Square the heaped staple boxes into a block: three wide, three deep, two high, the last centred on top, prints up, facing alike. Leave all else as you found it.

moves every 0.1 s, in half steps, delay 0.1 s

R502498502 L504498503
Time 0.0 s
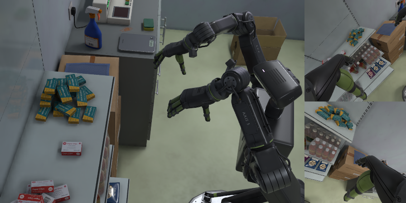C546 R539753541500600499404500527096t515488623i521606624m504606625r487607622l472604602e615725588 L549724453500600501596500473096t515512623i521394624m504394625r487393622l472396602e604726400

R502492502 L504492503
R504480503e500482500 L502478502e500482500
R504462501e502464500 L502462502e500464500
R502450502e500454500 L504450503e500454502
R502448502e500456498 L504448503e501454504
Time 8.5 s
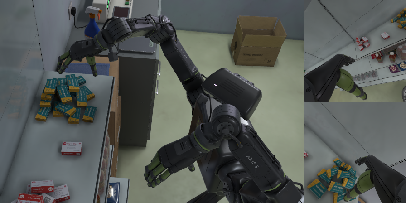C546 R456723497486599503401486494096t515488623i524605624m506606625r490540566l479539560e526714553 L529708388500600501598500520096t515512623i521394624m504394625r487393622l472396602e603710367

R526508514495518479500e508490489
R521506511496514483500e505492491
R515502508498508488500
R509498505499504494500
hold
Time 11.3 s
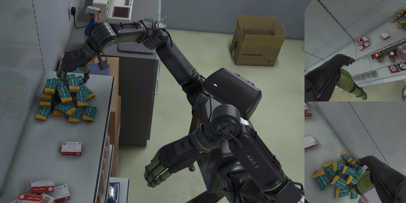C546 R450732493497599516403501475047t515515624i524577625m506577625r490540566l479539559e519716545 L529709388500600501598500520096t515512623i521394624m504394625r487393622l472396602e603711367

R487516492508486501500
R487516492508486501500
R489516494506486501500
R492516497506488501500
R494516499506490501500
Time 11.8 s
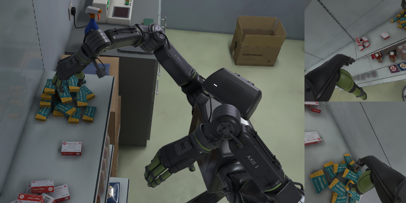C546 R446737491494597522407503463046t515516624i524577625m506578625r490540566l479539559e517718543 L529709388500600501598500520096t515512623i521394624m504394625r487393622l472396602e603711367

R496514499504490501500
R498506502502494500500
R502500502
hold
hold
R487520508498500500500
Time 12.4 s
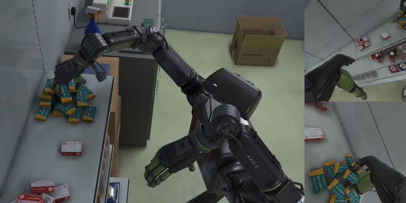C546 R445740491492597525409504458047t515516624i524577625m506578625r490540566l479539559e516719544 L529708388500600501598500520096t515512623i521394624m504394625r487393622l472396602e603711367

R474542513496500499500
R476552515496500499500
R488544515496498501500e497516526
R499526510
hold
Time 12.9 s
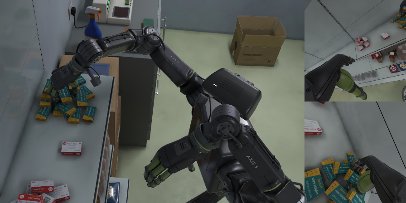C546 R440751494492597522410503457047t515516624i524577625m506578625r490540566l479539559e514724549 L528709388500600501598500520096t515512623i521394624m504394625r487393622l472396602e603711367

hold
hold
hold
hold
R500498502
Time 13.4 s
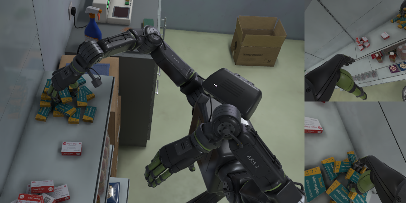C546 R440751493492597522410502457047t515516624i524577625m506578625r490540566l479539559e514724549 L529709388500600501598500520096t515512623i521394624m504394625r487393622l472396602e603711367

hold
R502498502
hold
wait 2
Rt500505500i500495500m500495500
R502500502
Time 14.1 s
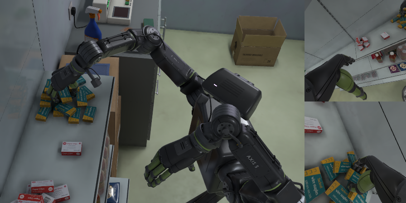C546 R440751494492597522410502457045t515517624i524577625m506577625r490540566l479539559e514724549 L529708388500600501598500520096t515512623i521394624m504394625r487393622l472396602e603711367

Rt500505500i500495500m500495500
R504498503t500504500i500495500m500495500
Rt500504500i500495500m500495500
R502494500t500501500i500497500m500495500
R502484500t500503499m500499499
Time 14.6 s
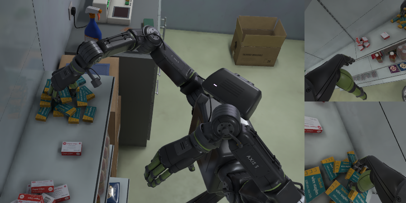C546 R440751494492597522410502457034t515521625i524570626m506570626r490540566l479539559e514724549 L529709388500600501598500520096t515512623i521394624m504394625r487393622l472396602e603711367

R504470497500502500500t500508498i499497499m500498498r500500498l500500499
R511454489496508499500t501512498i499496499m500497499r500500497l501500497
R519446480492516499500m500496499
R537464461490522501500i500495499m500495499r500500497l501501497
R556492441488524500500r500500497l501500497e517474480
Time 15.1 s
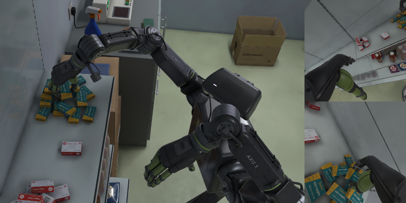C546 R444741488495598518406501467033t515523624i524570626m506570625r490540563l479539556e516720543 L529708388500600501598500520096t515512623i521394624m504394625r487393622l472396602e603711367

R565512432486526498500l500500498e516476482
R565522432486526498500i499494499r500500497l500500498e513480478
R565528434486526498500e512484473
R563526434486526498500r500501497l500501498e512484469
R561524437486526498500e510484467
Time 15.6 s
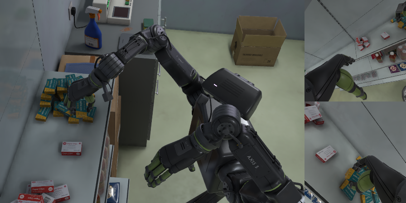C546 R461747469499600506401499490032t515522624i524570626m506570625r490540559l479540553e520714537 L529709388500600501598500520096t515512623i521394624m504394625r487393622l472396602e603711367

R554526445486522498500e508486469
R541528461490518499500r500501498l500501499
R527526477492514499500
R513514492
R504504501r499501499l500501499
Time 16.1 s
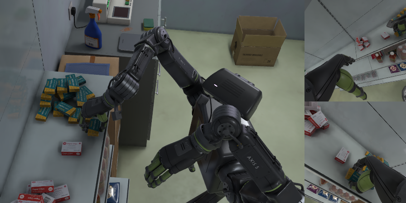C546 R470754458500600498400500505032t515522624i524570626m506570625r490541557l478541551e521712531 L529709388500600501598500520096t515512623i521394624m504394625r487393622l472396602e603710367

hold
hold
hold
hold
hold
R503496504
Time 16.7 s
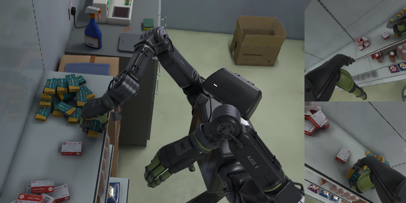C546 R470754458500600498400500505032t515522624i524570626m506570625r490542556l478542551e521712531 L529709388500600501598500520096t515512623i521394624m504394625r487393622l472396602e603711367

hold
hold
hold
R504514503500498502500
R506528501500496502500
R506526503
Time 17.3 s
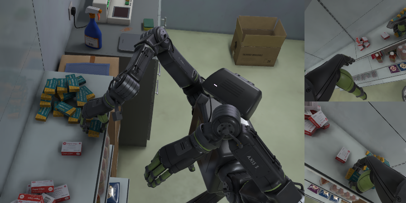C546 R471755458499600498400500504032t515522624i524570626m506570625r490542556l478542551e520712532 L529709388500600501598500520096t515512623i521394624m504394625r487393622l472396602e603711367

R503514504
R501506504
hold
R502498502
hold
Rt501507499i500496499m500496499r500501500
Rt500502500i500499500m500499500
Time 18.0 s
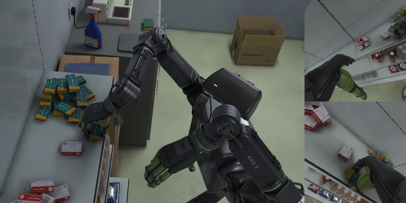C546 R471759458499600498400499503033t515522624i524570626m506570625r490542556l478542551e519713533 L529709388500600501598500520096t515512623i521394624m504394625r487393622l472396602e603711367

R502496502t500499500i500501500m500501500r500499500
R504494503t500497500i500503500m500503500r500499500
R504492503t500495500i500505500m500505500
R504482503t500494500i500507500m500507500r500499504l500498504
R501470506t500497500i500505500m500505500l500499503
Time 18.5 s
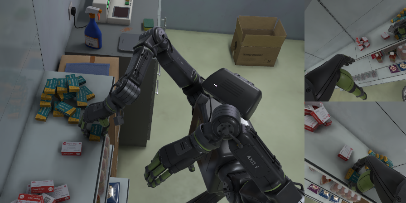C546 R471758458499600498400500503041t515518625i524574626m506574626r490542556l478542551e520713532 L529709388500600501598500520096t515512623i521394624m504394625r487393622l472396602e603711367

R497466524500502502500r500499507l501498506
R492470547500506500500e512494530
R487480571500508498500r500500504l500500503e512500548
R483488586498508498500r500500502l500500502e508508560
R481496586500508500500r500500502l500500502e508512562
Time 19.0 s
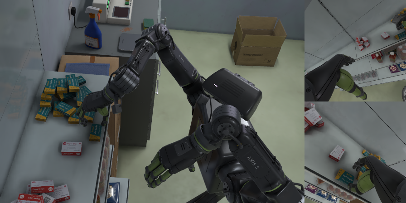C546 R469752469500600498400500507047t515516625i524578626m506578626r490540564l478540557e522713542 L529709388500600501598500520096t515512623i521394624m504394625r487393622l472396602e603711367

R482500578500508500500r500500502e505512551
R488508557500506500500
R493514537500504498500
R498510518
R501502506
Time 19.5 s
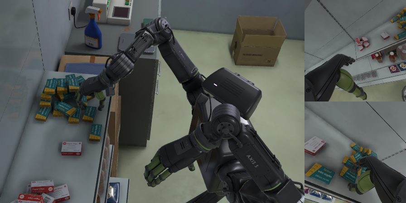C546 R465754485500600497401501513047t515516625i524578626m506578626r490540566l478539559e523716552 L529708388500600501598500520096t515512623i521394624m504394625r487393622l472396602e603711367

hold
hold
R502518502500500502500t500505500i500494500m500494500
R500536502
R500528502t500505500i500494500m500494500
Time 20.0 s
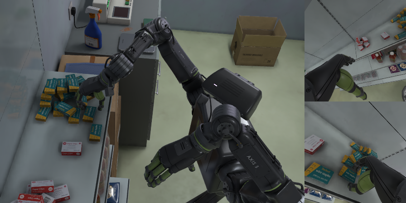C546 R465757485500600497401500512042t515518625i524575626m506575626r490540566l478539559e522717553 L529709388500600501598500520096t515512623i521394624m504394625r487393622l472396602e603711367

R500510500t500505500i500494500m500494500
Rt500505500i500494500m500495500
Rt500500499i500498500m500494500
Rt500504499i499497499m500498499
R504500501t501509498i499496498m500497498r500500498l501500499
